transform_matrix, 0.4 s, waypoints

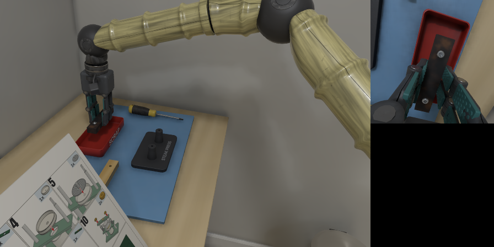R 921 -368 886, 0 1 -100, 95 32 1, 27. Base. Camera 346 209 1360, 38 -76 -53, -88 -48 7
matrix: -0.322 0.947 0.003 0.921 0.947 0.322 0.012 -0.368 0.010 0.007 -1.000 0.886; gripper: 0.027
base: 0.000 0.000 0.000

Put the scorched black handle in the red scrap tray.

matrix: -0.330 0.944 0.003 0.921 0.944 0.330 0.012 -0.368 0.010 0.007 -1.000 0.858; gripper: 0.000
